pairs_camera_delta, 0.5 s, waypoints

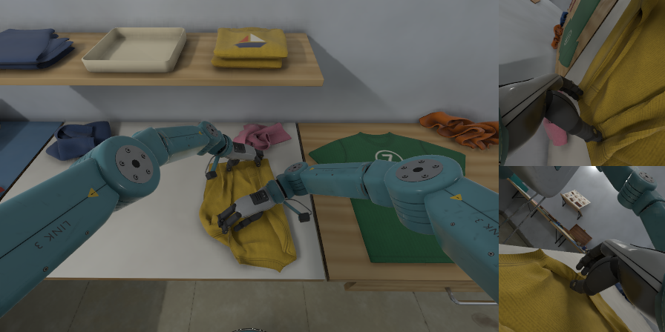R -46 164 610, -53 69 49, -76 -14 -64, 23, tips 15 29 125, 21 68 125, 4 66 125. L -20 -1 771, -4 40 92, -97 21 -13, 84, tips 15 3 125, 21 -97 126, 4 -96 126. Base. Head 0 50. Camera 606, 0 -65 -76

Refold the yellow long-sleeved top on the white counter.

R: position x=-10 y=+7 z=+3 grip=-17 thumb thumb_x=+0 thumb_y=+9 thumb_z=+0 index index_x=+0 index_y=-8 index_z=+0 middle middle_x=+0 middle_y=-10 middle_z=+0 | L: position x=+0 y=+1 z=+1 grip=-1 thumb thumb_x=+0 thumb_y=-1 thumb_z=+0 index index_x=+0 index_y=+0 index_z=+0 middle middle_x=+0 middle_y=+0 middle_z=+0 | base forward=+0 left=+0 turn_left=+0.0 | head pan=+0.0 tilt=-0.1
